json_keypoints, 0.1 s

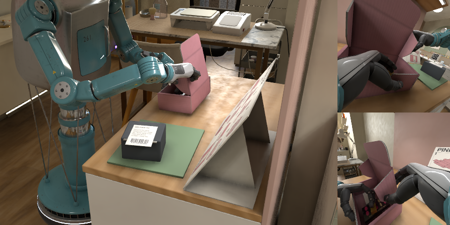R 563 -68 960, -16 70 -69, 84 47 28, 44, tips 14 16 125, 21 76 126, 4 74 125. L 487 -7 872, 5 -91 -40, -97 4 -23, 40, tips 14 -20 125, 21 -75 126, 5 -74 125. Base. Camera 980 -1252 1486, -33 82 -47, 93 38 1
{"right": {"points": [581.6, -152.5, 1043.4, 535.7, -83.0, 951.3, 589.3, -53.2, 969.3], "thumb": [14.1, 16.2, 124.9], "index": [20.8, 76.1, 125.9], "middle": [4.4, 74.2, 125.0]}, "left": {"points": [480.3, 102.6, 920.4, 457.7, -5.7, 865.1, 515.8, -8.2, 878.6], "thumb": [14.5, -19.8, 124.5], "index": [20.7, -74.6, 125.9], "middle": [4.6, -74.3, 125.4]}, "base": [0.0, 0.0, 0.000]}

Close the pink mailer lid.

{"right": {"points": [547.2, -151.1, 1041.7, 521.5, -80.7, 943.2, 567.5, -51.5, 971.1], "thumb": [17.1, 18.2, 123.9], "index": [21.1, 73.9, 125.7], "middle": [4.4, 73.7, 125.0]}, "left": {"points": [481.3, 103.4, 908.0, 459.4, -6.0, 855.3, 515.1, -8.8, 869.3], "thumb": [14.2, -21.8, 124.0], "middle": [4.6, -74.9, 125.1]}, "base": [0.1, 0.0, 0.000]}
